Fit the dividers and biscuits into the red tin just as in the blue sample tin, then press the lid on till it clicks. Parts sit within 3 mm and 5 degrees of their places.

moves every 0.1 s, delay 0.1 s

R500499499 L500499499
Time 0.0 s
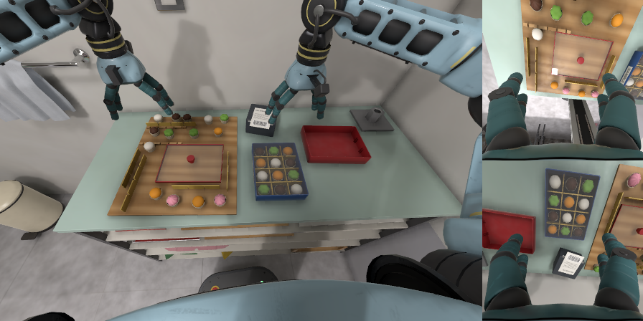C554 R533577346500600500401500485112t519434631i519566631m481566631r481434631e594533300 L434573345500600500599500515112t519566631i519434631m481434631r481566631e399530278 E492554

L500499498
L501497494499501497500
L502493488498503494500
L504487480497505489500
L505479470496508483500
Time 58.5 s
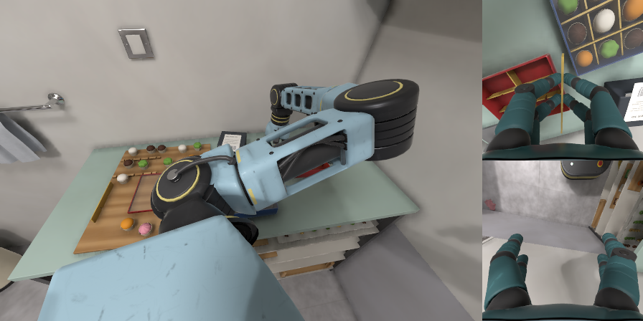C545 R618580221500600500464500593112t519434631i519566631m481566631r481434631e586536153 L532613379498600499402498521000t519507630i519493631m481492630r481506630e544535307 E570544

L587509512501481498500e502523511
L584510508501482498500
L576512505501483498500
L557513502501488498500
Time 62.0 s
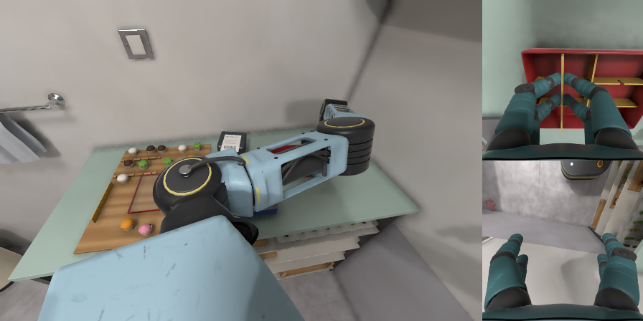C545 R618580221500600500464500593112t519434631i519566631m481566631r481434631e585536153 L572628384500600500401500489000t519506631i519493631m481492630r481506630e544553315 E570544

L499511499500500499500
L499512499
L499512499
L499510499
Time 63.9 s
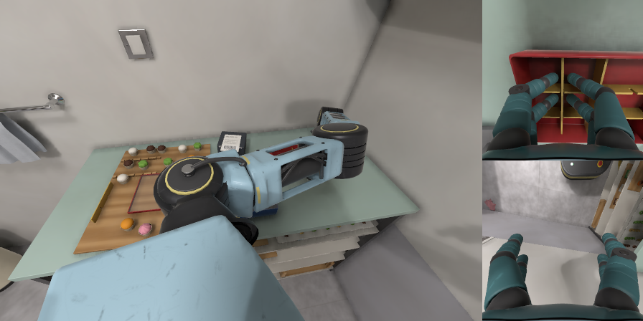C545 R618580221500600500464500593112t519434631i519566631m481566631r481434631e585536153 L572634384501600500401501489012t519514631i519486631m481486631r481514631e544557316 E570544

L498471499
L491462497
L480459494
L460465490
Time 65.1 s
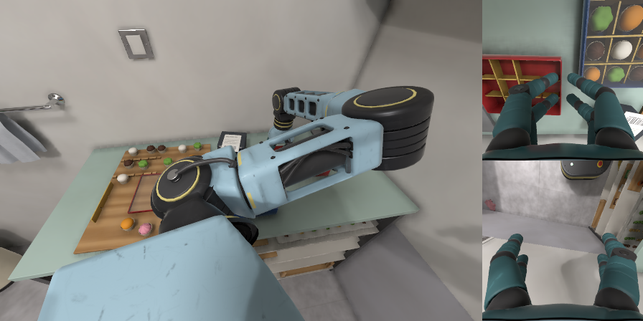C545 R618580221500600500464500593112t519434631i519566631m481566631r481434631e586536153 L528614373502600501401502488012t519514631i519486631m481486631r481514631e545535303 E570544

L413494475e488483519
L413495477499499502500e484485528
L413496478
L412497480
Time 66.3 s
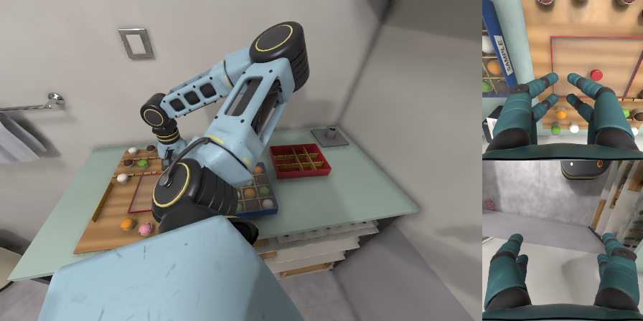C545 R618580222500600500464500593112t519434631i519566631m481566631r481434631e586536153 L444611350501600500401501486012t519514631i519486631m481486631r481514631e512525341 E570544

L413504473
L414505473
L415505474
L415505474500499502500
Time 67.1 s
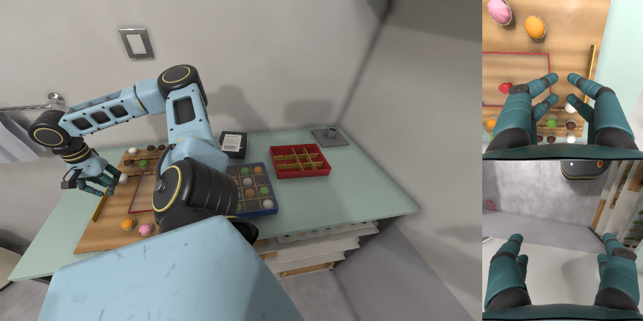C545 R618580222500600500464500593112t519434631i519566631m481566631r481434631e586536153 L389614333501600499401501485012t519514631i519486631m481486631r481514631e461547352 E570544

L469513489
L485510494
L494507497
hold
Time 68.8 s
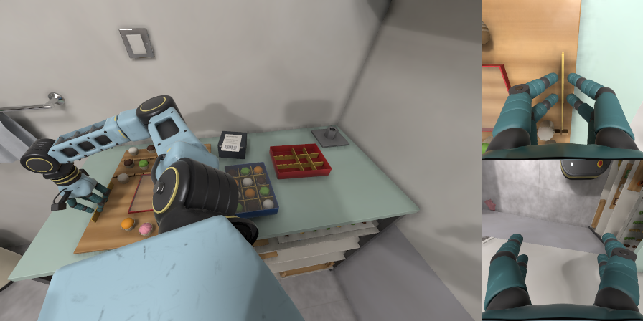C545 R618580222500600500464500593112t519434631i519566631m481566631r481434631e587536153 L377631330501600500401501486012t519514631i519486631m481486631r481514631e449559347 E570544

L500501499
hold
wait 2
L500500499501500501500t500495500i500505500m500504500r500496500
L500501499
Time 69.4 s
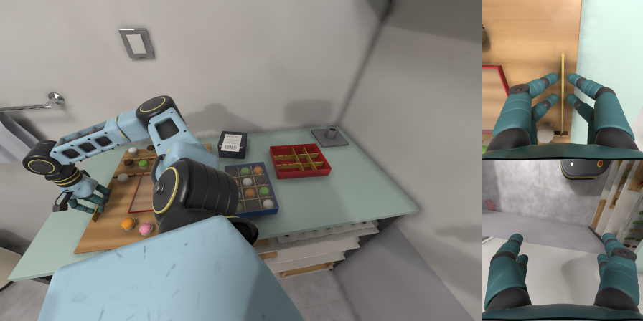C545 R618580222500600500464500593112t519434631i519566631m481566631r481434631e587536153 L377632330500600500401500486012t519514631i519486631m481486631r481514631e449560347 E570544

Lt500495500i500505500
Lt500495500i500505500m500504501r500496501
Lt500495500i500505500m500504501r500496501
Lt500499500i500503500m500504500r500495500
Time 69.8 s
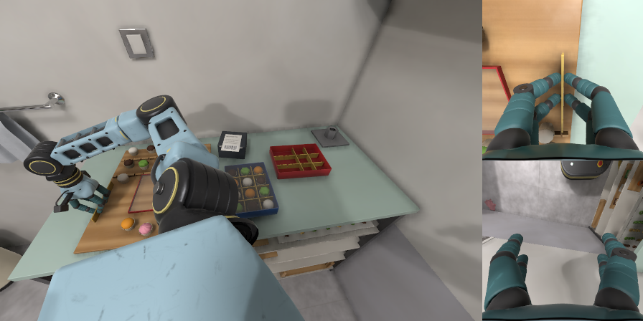C545 R618580222500600500464500593112t519434631i519566631m481566631r481434631e587536153 L377632330500600500401500486001t519508631i519491632m481490631r481510631e449559347 E570544

L500497499t500499499i500502499
L500492499t500495498i500508496m500507497r500493497
L500479499t500490496i500514493m500512494r500488494
L501466499t500488494i500518491m500516491r500484491
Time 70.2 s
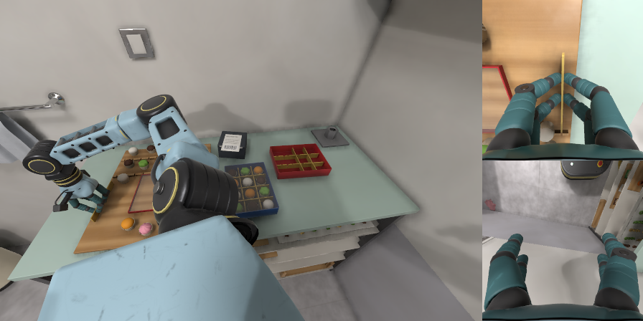C545 R618580222500600500464500593112t519434631i519566631m481566631r481434631e587536153 L377631330500600500401500486000t519507631i519492631m481492631r481507632e449559347 E570544

L506457501r500485492
L516456503m500515492
L535465510m500515493
L554476516
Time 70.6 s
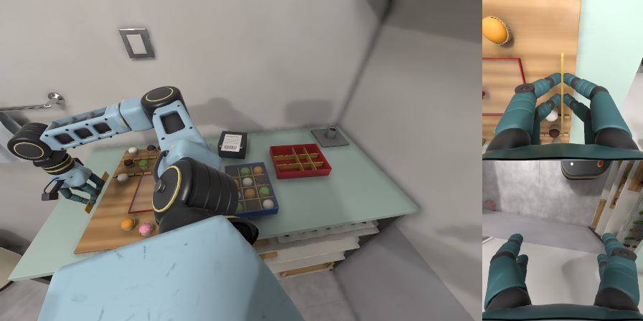C545 R618580222500600500464500593112t519434631i519566631m481566631r481434631e587536153 L380618331499600501401499486000t519506631i519493631m481493630r481507631e453555349 E570544

L571485521
L581490523
L585493523
L586495523
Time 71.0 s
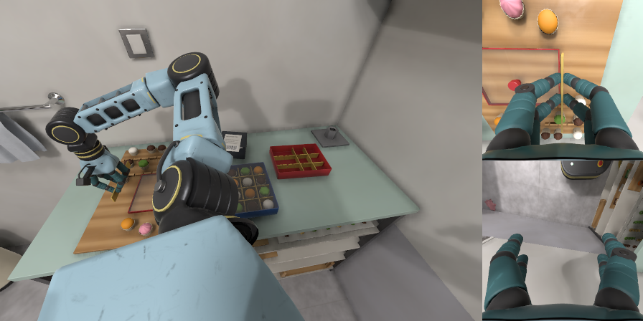C545 R618580222500600500464500593112t519434631i519566631m481566631r481434631e586536153 L402613338498600501401498486000t519506630i519493631m481493631r481506631e471538353 E570544

L586496523499501498500
L586496523
L585497524
L585498524
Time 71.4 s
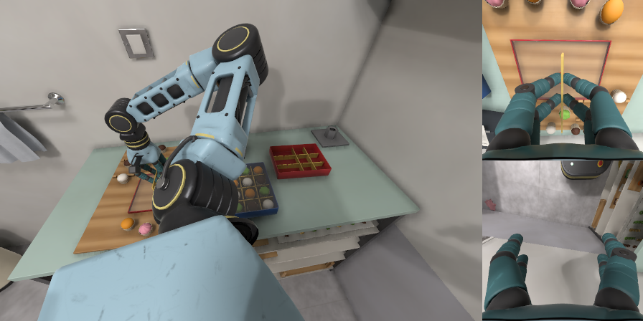C545 R618580222500600500464500593112t519434631i519566631m481566631r481434631e586536153 L430611347499600501401499486000t519506630i519493631m481493631r481506631e497526348 E570544

L584499525499501499500
L584500525
L585500524
L585501522
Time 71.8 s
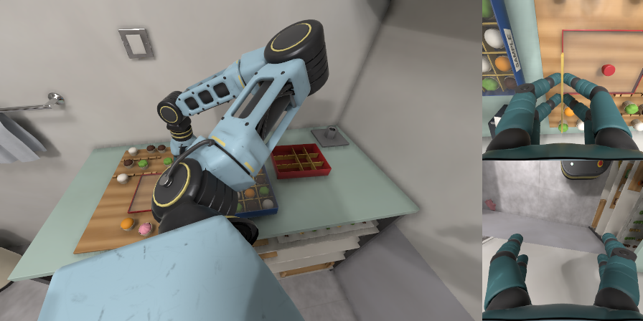C545 R618580222500600500464500593112t519434631i519566631m481566631r481434631e586536153 L458611356498600500401498487000t519506630i519493631m481493631r481506631e521523334 E570544

L586501522500501498500
L586502522
L586502523
L586502524
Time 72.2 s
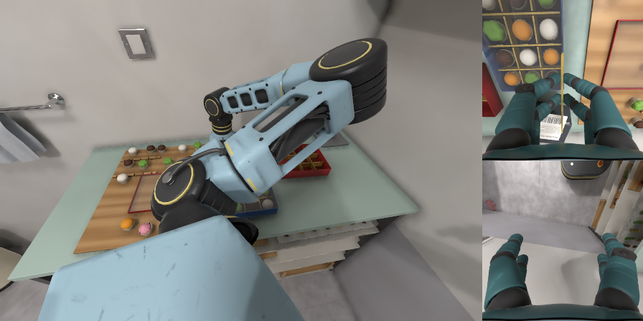C545 R618580222500600500464500593112t519434631i519566631m481566631r481434631e586536153 L486611364498600500401498488000t519506630i519493631m481493631r481506631e536526318 E570544

L586502524
L586503524e513513479
L586506524e510516488
L584510524501501499500e507517496
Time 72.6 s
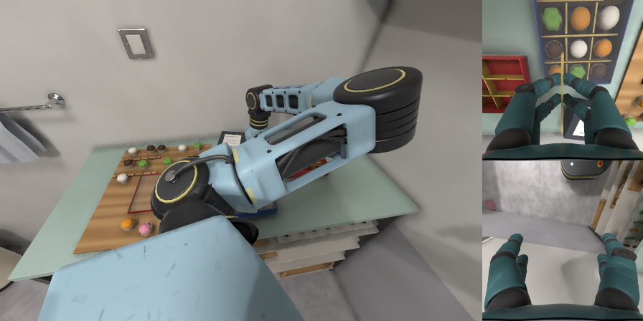C545 R618580222500600500464500593112t519434631i519566631m481566631r481434631e586536153 L514612373498600500401498488000t519506630i519493631m481493631r481506631e543532307 E570544

L579515522
L571518519
L552519514
L533518509t500490496m500515492
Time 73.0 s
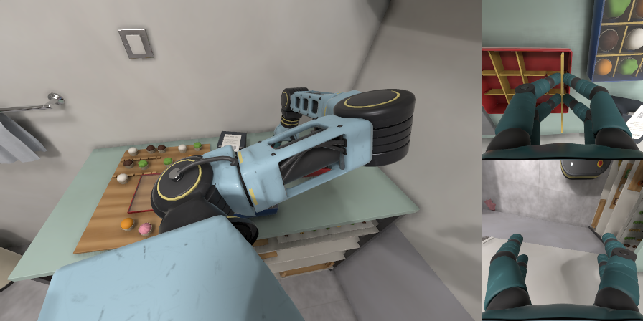C545 R618580221500600500464500593112t519434631i519566631m481566631r481434631e585536153 L539617380498600500401498489000t519506630i519493631m481493631r481506631e545538307 E570544

L516514504
L507509502
hold
L500501499500500499500
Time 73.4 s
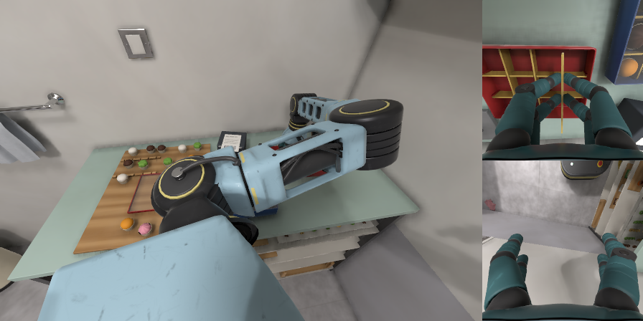C545 R618580221500600500464500593112t519434631i519566631m481566631r481434631e586536153 L545622382499600500401499489000t519506631i519493631m481493631r481507631e545542309 E570544

hold
hold
hold
L500501499504500499500
L500502498507501500500
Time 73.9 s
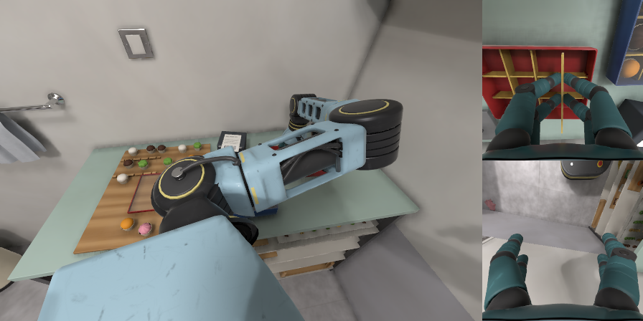C545 R618580221500600500464500593112t519434631i519566631m481566631r481434631e586536153 L545622382499600500401499489000t519506631i519493631m481493631r481507631e545542309 E570544

L500502497507501500500
L499502498
L499504499
L499507500
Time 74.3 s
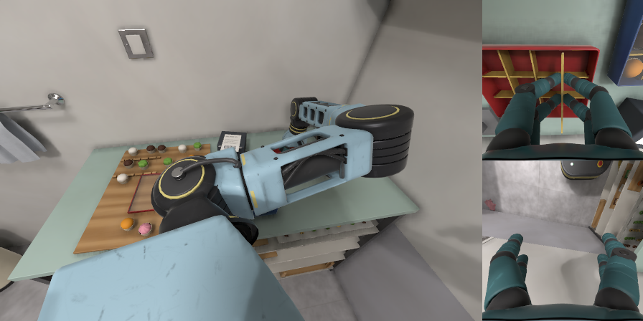C544 R618580222500600500464500593112t519434631i519566631m481566631r481434631e585536153 L546623382499600507401500489000t519506631i519493631m481493631r481507631e547543306 E570544

L499507499
L499506498
L500506498497500499500
L499506499494500499500
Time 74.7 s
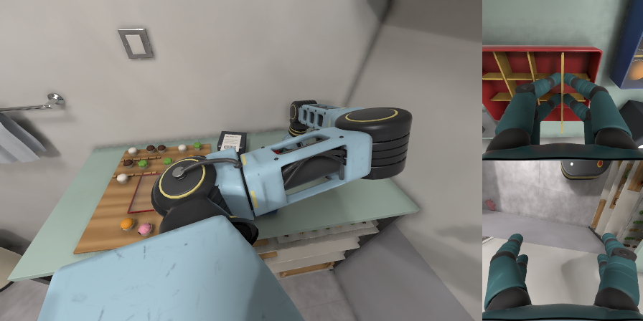C545 R618580221500600500464500593112t519434631i519566631m481566631r481434631e586536153 L546625381499600507401500489000t519506631i519493631m481493631r481507631e547544305 E570544

L499505501494500499500
hold
L499501500498500500500
hold
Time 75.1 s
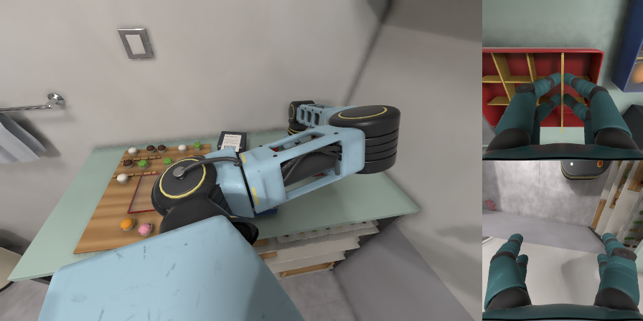C545 R618580221500600500464500593112t519434631i519566631m481566631r481434631e586536152 L546627381500600501401500489000t519506631i519493631m481493631r481507631e546545309 E570544

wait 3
L499500500
L499501500500499500500
hold
L499503499
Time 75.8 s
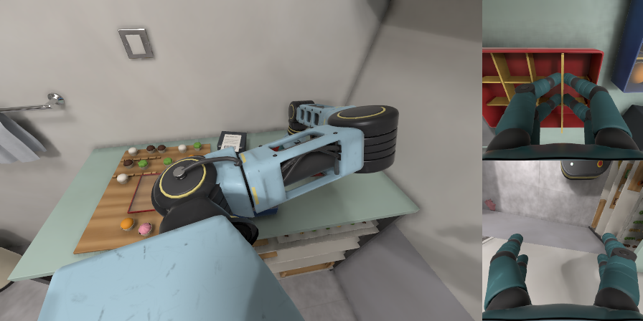C545 R618580221500600500464500593112t519434631i519566631m481566631r481434631e586536153 L546627382500600501401500489000t519506631i519493631m481493631r481507631e546545309 E570544

L499505499
L499508499
L499511499
L499513499
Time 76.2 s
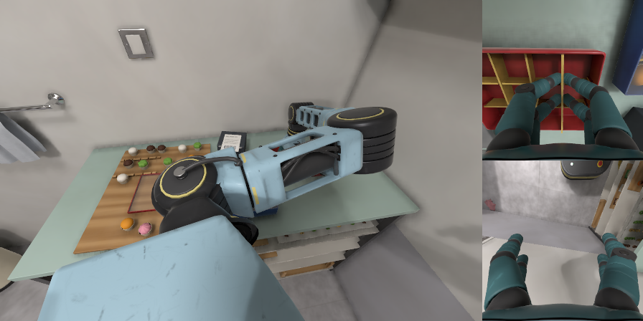C545 R618580221500600500464500593112t519434631i519566631m481566631r481434631e586536153 L546629381500600501401500489000t519506631i519493631m481493631r481507631e546546310 E570544

L498513500
L499511500
L499507500500500499500
hold
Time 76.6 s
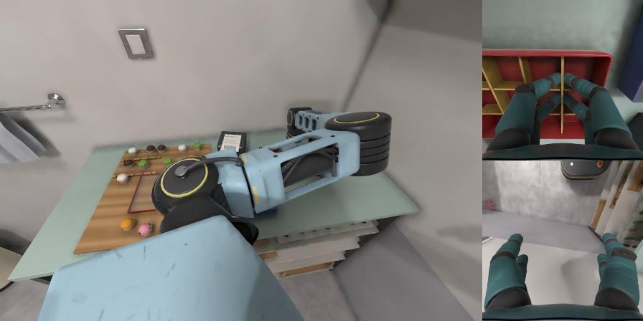C545 R618580221500600500464500593112t519434631i519566631m481566631r481434631e586536153 L545633381500600500401500489000t519506631i519493631m481493631r481507631e546548311 E570544

hold
hold
L499501499t500495498i500509496m500508497r500493497
L499502499t500501500i500501500m500499500r500500501
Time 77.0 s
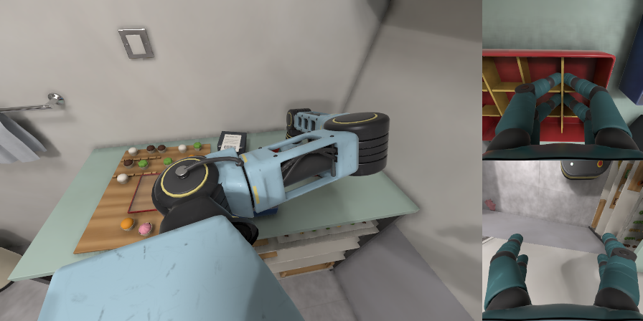C545 R618580221500600500464500593112t519434631i519566631m481566631r481434631e586536153 L546634382501600500401501489000t519506631i519493631m481493631r481507631e546548311 E570544

Lt500502500i500498500m500498500r500502500
Lt500504500i500496500m500496500r500504500
Lt500510500i500489499m500490500r500510499
Lt500522500i500478499m500478500r500522499
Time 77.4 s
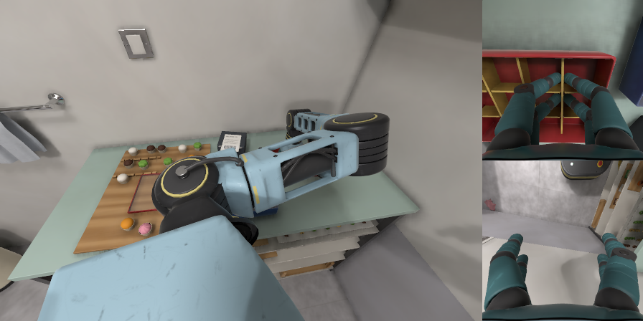C545 R618580221500600500464500593112t519434631i519566631m481566631r481434631e586536153 L546634381501600500401501489002t519509631i519491632m481490631r481509631e546549311 E570544

L499497500t500518500i500482500m500483500r500518500
L499494500
L499486500i500496500
L499476499
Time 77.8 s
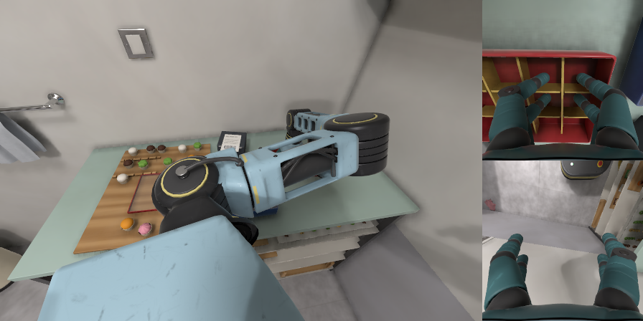C545 R618580221500600500464500593112t519434631i519566631m481566631r481434631e586536153 L545634381501600500401501489040t519529631i519472631m481473631r481527631e546548311 E570544

L495465500499501500500
L488457500498502500500
L472458502496505500500
L455463503493507500500e488474516
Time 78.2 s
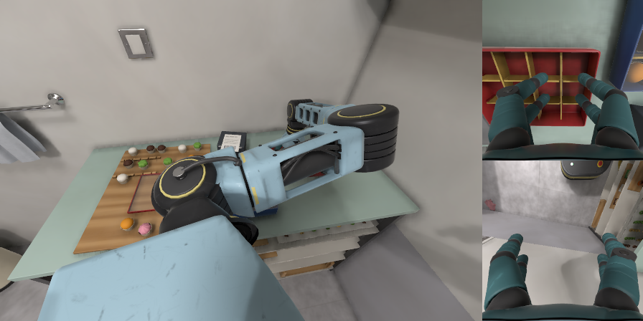C545 R618580221500600500464500593112t519434631i519566631m481566631r481434631e585536153 L544624382501600500401501490042t519530631i519471631m481471631r481529631e545543309 E570544

L438471504490510500500
L427477505488512501500
L420484505487513501500
L418489506486514501500
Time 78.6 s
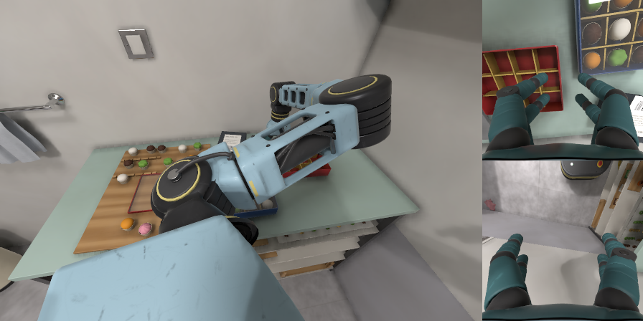C545 R618580221500600500464500593112t519434631i519566631m481566631r481434631e586536153 L527613383501600491400501499042t519530631i519471631m481471631r481529631e541535316 E570544

L415495506486514502500
L413498506486515503500
L413500505486515504500
L414500505487515504500
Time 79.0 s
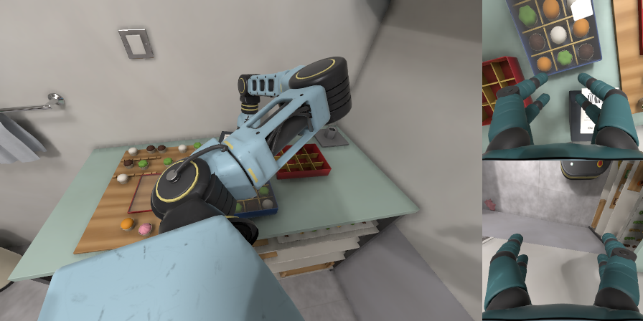C545 R618580221500600500464500593112t519434631i519566631m481566631r481434631e586536153 L500611384497597476401501515042t519530631i519471631m481471631r481529631e531535331 E570544

L415500505487515504500
L415500504488514505500e456514535
L415501504488514506500
L418501504489514506500
